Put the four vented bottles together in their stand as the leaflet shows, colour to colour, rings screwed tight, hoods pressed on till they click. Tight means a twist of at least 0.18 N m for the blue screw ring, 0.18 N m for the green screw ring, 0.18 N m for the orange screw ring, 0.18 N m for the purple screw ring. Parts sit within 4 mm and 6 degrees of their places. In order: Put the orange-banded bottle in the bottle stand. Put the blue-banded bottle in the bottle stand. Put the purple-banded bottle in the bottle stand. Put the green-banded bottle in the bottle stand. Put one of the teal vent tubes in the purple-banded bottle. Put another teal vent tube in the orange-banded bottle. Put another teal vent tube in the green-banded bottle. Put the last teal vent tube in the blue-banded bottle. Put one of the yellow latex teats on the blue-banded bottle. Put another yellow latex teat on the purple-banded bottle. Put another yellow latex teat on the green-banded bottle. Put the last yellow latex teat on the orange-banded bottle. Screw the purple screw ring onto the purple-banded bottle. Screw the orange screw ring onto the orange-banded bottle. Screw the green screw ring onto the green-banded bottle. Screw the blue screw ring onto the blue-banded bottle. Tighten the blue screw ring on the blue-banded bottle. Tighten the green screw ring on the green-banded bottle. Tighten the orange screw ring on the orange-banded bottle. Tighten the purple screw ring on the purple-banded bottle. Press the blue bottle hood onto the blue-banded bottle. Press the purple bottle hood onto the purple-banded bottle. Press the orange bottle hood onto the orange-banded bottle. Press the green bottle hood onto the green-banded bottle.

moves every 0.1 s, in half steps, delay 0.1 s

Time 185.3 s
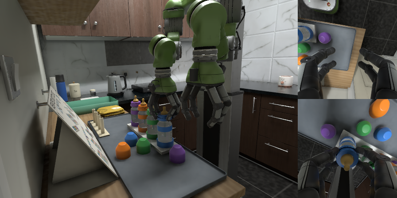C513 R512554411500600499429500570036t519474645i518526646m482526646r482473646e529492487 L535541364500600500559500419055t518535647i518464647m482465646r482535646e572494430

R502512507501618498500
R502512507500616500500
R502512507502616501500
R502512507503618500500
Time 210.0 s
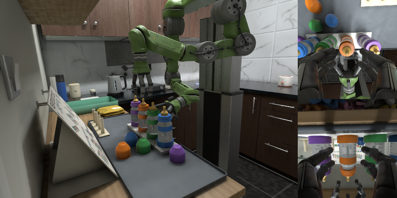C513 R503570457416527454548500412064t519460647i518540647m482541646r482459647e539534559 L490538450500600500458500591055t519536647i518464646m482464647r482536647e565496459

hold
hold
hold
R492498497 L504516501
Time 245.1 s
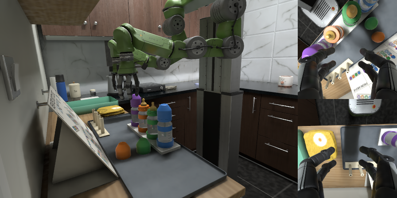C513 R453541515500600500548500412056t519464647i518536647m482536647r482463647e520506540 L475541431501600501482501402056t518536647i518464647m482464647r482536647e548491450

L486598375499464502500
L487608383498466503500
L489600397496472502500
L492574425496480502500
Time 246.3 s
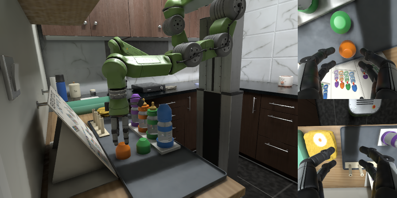C513 R454538513500600500548500412056t519464647i518536647m482536647r482463647e522502540 L471571400500600500511500401056t518536647i518464647m482464647r482536647e540499436

R535474474 L503546500
R524488483 L506544502
L503530500t500497500i500503500m500503500r500497500
R502500501 L502520501t500492500i500508500m500508500r500491500
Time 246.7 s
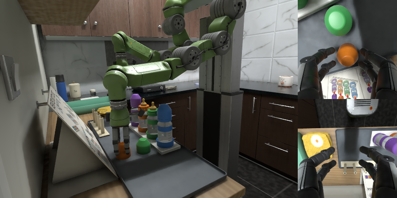C513 R460534509500600500548500412056t519464647i518536647m482536647r482463647e525499540 L472580400500600500511500401056t518536647i518464647m482464647r482536647e539502435

L500512503t500488500i500512500m500512500r500488500
Lt500488500i500512500m500512500r500487500
Lt500498499i500504499m500504499r500496499
Lt500488496i500519494m500518494r500481493
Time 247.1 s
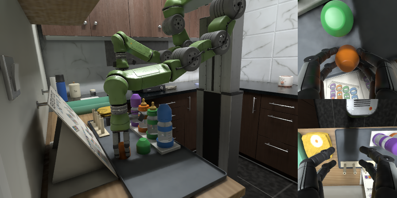C513 R460534509500600500548500412056t519464647i518536647m482536647r482463647e525499540 L471582400500600500511500401039t518527647i518471647m482472647r482528648e539502435

L503500500t500477490i500534485m500533485r500466484
Lt500472488i500540480m500540481r500460480
L502496501i500539481m500538482
L504482505i500536483m500535484
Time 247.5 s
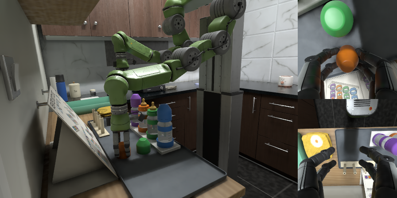C513 R460534509500600500548500412056t519464647i518536647m482536647r482463647e525499540 L471582400500600500511500401031t519523645i518476645m482477645r482524645e539502435

L506462512500502500500
L516430535500508500500
L528398562500512500500
L541376593500518500500
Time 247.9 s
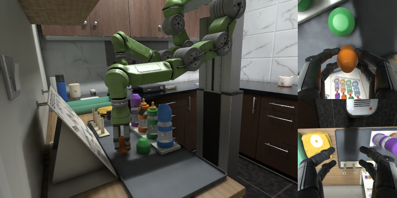C513 R460534509500600500548500412056t519464647i518536647m482536647r482463647e525499540 L473572405499600500508500400029t519523645i518477645m482478644r482523645e545502440

L549366617500524497500
L552370629501528496500
L552382629502528497500
L549412619504526495500e542468543
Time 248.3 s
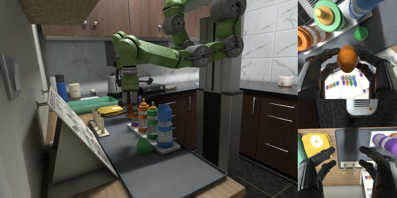C513 R460534509500600500548500412056t519464647i518536647m482536647r482463647e525499540 L483545429498600498491498400029t519523645i518477645m482478645r482523645e558496453

L544444606504524495500e534486534
L533480579502518497500e523502523
L522504550502510497500e515508514
L512510524502504497500
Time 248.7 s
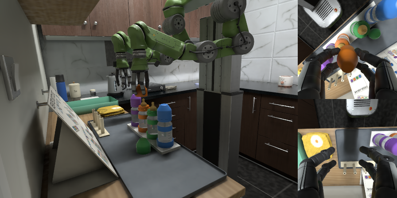C513 R460534509500600500548500412056t519464647i518536647m482536647r482463647e525499540 L490536448499600499477498403029t519523645i518477645m482478645r482523645e564496459

hold
hold
hold
hold
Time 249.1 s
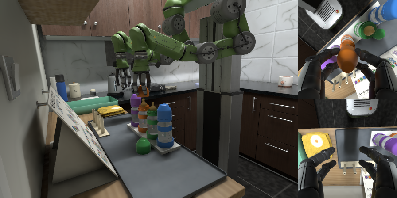C513 R460534509500600500548500412056t519464647i518536647m482536647r482463647e525499540 L491537450500600500476500403029t519523645i518477645m482478645r482523645e564496459

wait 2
R504498501 L506500499
hold
L503498500
hold
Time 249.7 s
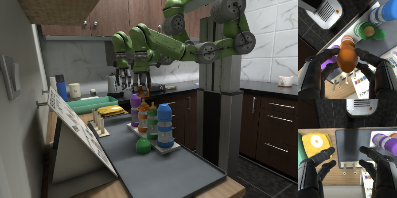C513 R460534509500600500548500412056t519464647i518536647m482536647r482463647e525499540 L491537450500600500476500403029t519523645i518477645m482478645r482523645e565496459

hold
L512524501498500522500
L520546503496500540500
L524550501495500542500e603568512
L517538501495500532500
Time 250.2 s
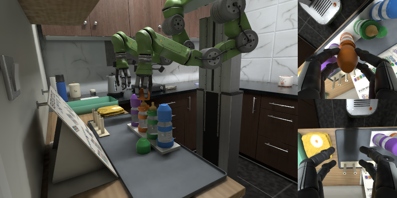C513 R460534509500600500548500412056t519464647i518536647m482536647r482463647e525499540 L493543450482598498476494403030t519523645i518477645m482478645r482523645e579508461

L503524500
L488514499500500500500
L480510497502500481500
R497500500 L481510498503500467500
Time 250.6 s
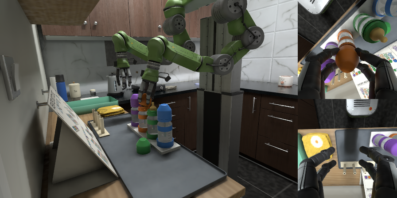C513 R460534509500600500548500412056t519464647i518536647m482536647r482463647e525499540 L492548450475597497477491403031t519523645i518475645m482476645r482524645e579509461

L490510500503500464500t499476490i501537482m501536483r501463482
L499510502505500468500
L506518502502500481500
L507528501
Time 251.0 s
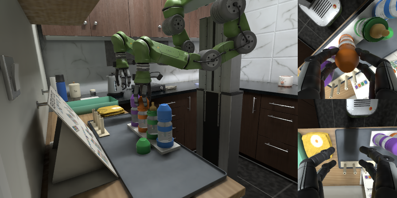C513 R460534509500600500548500412056t519464647i518536647m482536647r482463647e525499540 L490550450499600500476500403033t520524645i518474646m482475645r482525646e566503459

L507528501
L507528501501500498500
hold
hold
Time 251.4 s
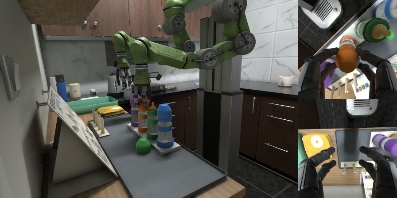C513 R460534509500600500548500412056t519464647i518536647m482536647r482463647e525499540 L491550450499600500476499403034t520525645i518474645m482475645r482526646e566503459

L506514499t499486496i500521494m500520494r500479493
L507502501t499500500i500501500m500501500r500499500
L506498499t500501500i500499500m500500501r500501500
L506498499t500501500i500499500m500499500r500501500
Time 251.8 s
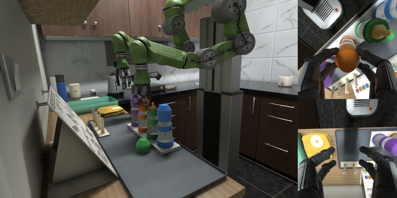C513 R460534509500600500548500412056t519464647i518536647m482536647r482463647e525499540 L491550450500600500475500403038t520527646i518473646m482474646r482527646e566503459

L506496499t500501500i500499500m500499500r500501500
L504492501t500502500i500499500m500499500r500502500
L503480502t499506500i500495500m500494500r500506500
L502466501i500496500m500495500r500505500
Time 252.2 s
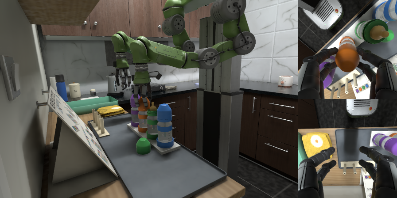C513 R460534509500600500548500412056t519464647i518536647m482536647r482463647e525499540 L491549450500600500476500403042t520529646i518471646m482472646r482530646e566502459

L501448498500498500500t499506500i500494500m500492500r500506500
L501438496500492500500t499504501m500495501e487470497
L499452484500464500500i500497501e487478495
L498474473500432500500m500499500e486488492
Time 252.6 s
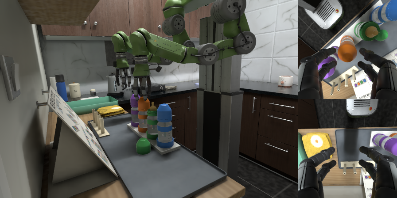C513 R460534509500600500548500412056t519464647i518536647m482536647r482463647e525499540 L491538449499600500486500401056t519536646i518464646m482463647r482536646e565497459

L495492461501408498500e484492488
L490498457500394500500e481494485
L486500456500388500500e479492484
L484500455500388500500
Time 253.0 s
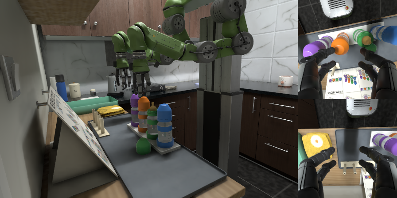C513 R460534509500600500548500412056t519464647i518536647m482536647r482463647e525499540 L489537440500600500556500417056t519537647i518464647m482464646r482536646e561495456

L484498455500388500500e478486483
L485498458499388502500e478490483
L485498458499388502500
L486498456499388502500
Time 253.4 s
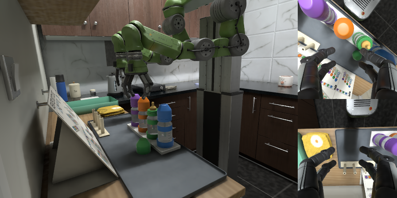C513 R460534509500600500548500412056t519464647i518536647m482536647r482463647e525498540 L485537432501600500596500474056t519537647i518464647m482464646r482536646e557491452

L490498454499388502500e482488481
L493500454499388502500e485496481
L500514454500388500500
L506534454500386500500
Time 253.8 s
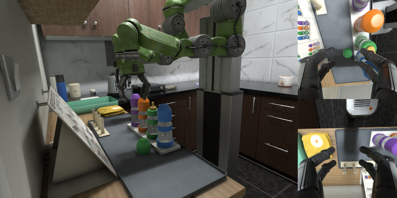C513 R460534509500600500548500412056t519464647i518536647m482536647r482463647e525499540 L483537422500600500585499552056t519537647i518464647m482464646r482536646e554489448

L513568454499386502500
L520596458499388502500
L528610461499388502500
L530608465497392500500e516540492
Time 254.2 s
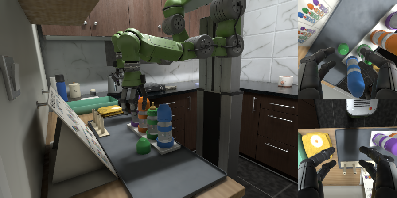C513 R460534509500600500548500412056t519464647i518536647m482536647r482463647e525499540 L486553413501600501519499598056t519537647i518464647m482464646r482536646e556493445

L527582472497412500500e514532495
L522552482499436502500e512520497
L513522493499466502500e508508499
Le504504501
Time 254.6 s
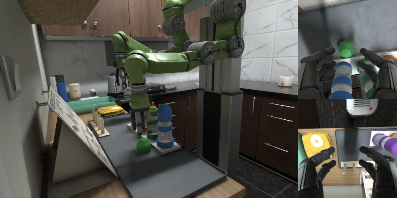C513 R460534509500600500548500412056t519464647i518536647m482536647r482463647e525499540 L490568407500600501462499593056t519537647i518464647m482464646r482536646e558497444

L502500501
hold
hold
L502514501
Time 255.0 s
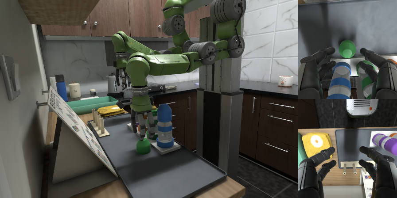C513 R460534509500600500548500412056t519464647i518536647m482536647r482463647e525499540 L490568407500600500461500592056t519537647i518464647m482464646r482536646e558497444

L503530502
L503544502
L502548501499500502500
L502542501
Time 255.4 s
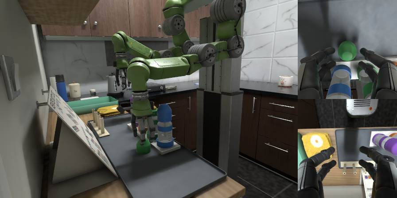C513 R460534509500600500548500412056t519464647i518536647m482536647r482463647e525499540 L491576407501600500461500592056t519537647i518464647m482464646r482536646e557500444

L503532500t500497500i500503500m500503500r500498501
L503520500t500491500i500509500m500508500r500492501
L502510501t500488500i500512500m500512500r500488500
L502504501t500488500i500513500m500512500r500488500
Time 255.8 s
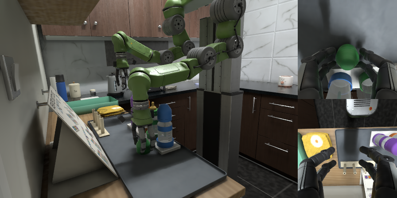C513 R460534509500600500548500412056t519464647i518536647m482536647r482463647e525499540 L491582407500600500461500592042t519529647i518471647m482470647r482530647e557502444

Lt500497499i500504499m500504499r500496499
Lt500488495i500520493m500518494r500481494
Lt500477490i500534484m500533486r500466485
Lt500471487i500541479m500539481r500459480
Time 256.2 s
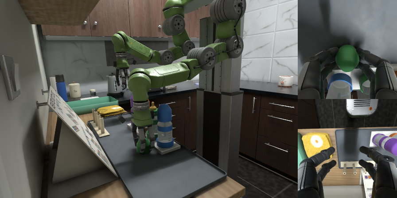C513 R460534509500600500548500412056t519464647i518536647m482536647r482463647e525499540 L491582407500600500461500592035t519526646i518474646m482474646r482527646e557502444

L502496501t500473488i500539481r500461481
L502482501t500475489i500537482m500536483
L503460502m500534484
L503426502t499477490
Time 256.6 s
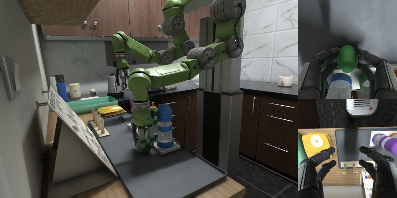C513 R460534509500600500548500412056t519464647i518536647m482536647r482463647e525499540 L490580407500600500461500592028t519522644i518477645m482478644r482523645e558501444

L503396502500502500500
L507372511501518498500
L515362527501538498500
L525366550501572498500
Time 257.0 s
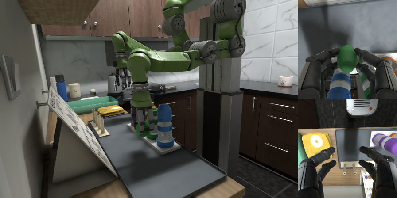C513 R460534509500600500548500412056t519464647i518536647m482536647r482463647e525499540 L491558409499600500469500595028t519522644i518477645m482478645r482523645e561492446

L536384571501600498500
L541416580500614497500
L540452579500614497500
L531484565501594496500
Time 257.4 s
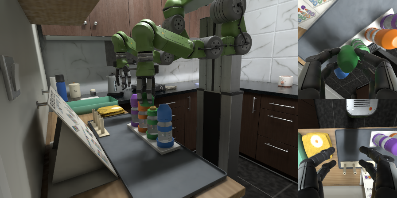C513 R460534509500600500548500412056t519464647i518536647m482536647r482463647e525499540 L498536423498600499538502593029t519522644i518477645m482478645r482523645e569494454

L523506546502570497500
L513510523502538497500
L505504509502514497500
L503500502
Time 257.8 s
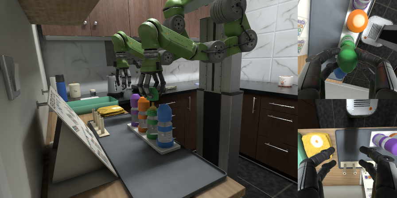C513 R460534509500600500548500412056t519464647i518536647m482536647r482463647e525499540 L502537431499600500572501569029t519522644i518477645m482478645r482523645e572496456

hold
L504502501500500503500
L512522504495500519500
L519544508487500536500
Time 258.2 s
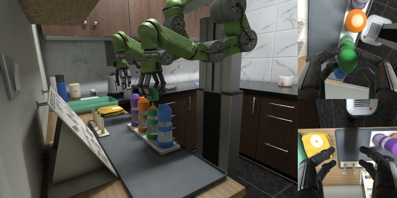C513 R460534509500600500548500412056t519464647i518536647m482536647r482463647e525499540 L502537431498600500573502569029t519522644i518477645m482478645r482523645e575499457

L522548507486500537500e594566533
L516538505488500531500
L503524500
L490514497499500502500
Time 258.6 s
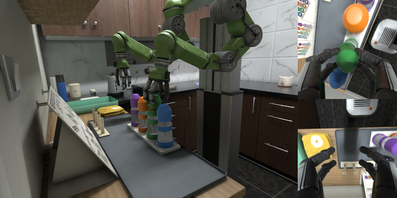C513 R460534509500600500548500412056t519464647i518536647m482536647r482463647e525499540 L505546432475596491570524568030t519522645i518476645m482477645r482524645e590509462

L482512494505500484500
L484510495511500470500
L490510497511500466500
L497512500512500469500
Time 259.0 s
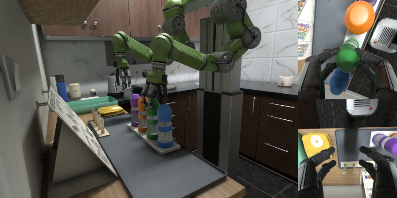C513 R460534509500600500548500412056t519464647i518536647m482536647r482463647e525499540 L501548431488599496572512568031t520523645i518475645m482476645r482524645e578505458

L506524502509500479500
L504528501
L509530502
hold
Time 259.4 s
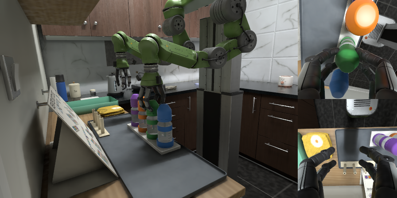C513 R460534509500600500548500412056t519464647i518536647m482536647r482463647e525499540 L501550431499600500573501569033t520524645i518475645m482475645r482525645e573503456

hold
L504528501
hold
L506520502t499486496i500522494m500520494r500479494
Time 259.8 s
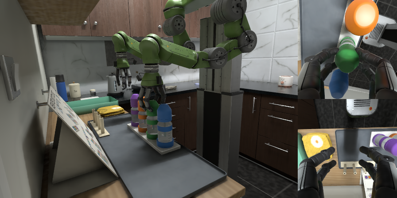C513 R460534509500600500548500412056t519464647i518536647m482536647r482463647e525499540 L501550431499600500573501569034t520524645i518474645m482474645r482525645e573503456

L506508502t500499500i500501500m500500501r500499500
L504500501t500501500i500499500r500501500
L504498501t500502500m500499500r500501500
L504496501t500502500i500499500m500499500r500501500
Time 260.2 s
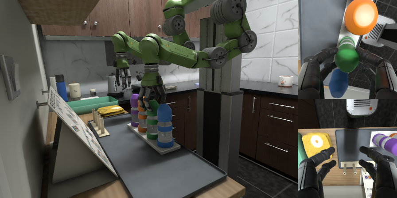C513 R460534509500600500548500412056t519464647i518536647m482536647r482463647e525499540 L502550431500600500573500569038t521526645i518471646m482472646r482527646e573502456

Lt500502500i500499500r500501500
L504488501t499506500i500495500m500495500r500506500
L503474502t498508501i500494501m500493501r500507501e494494498
L503456500t498506501i500496501m500495501e490490497
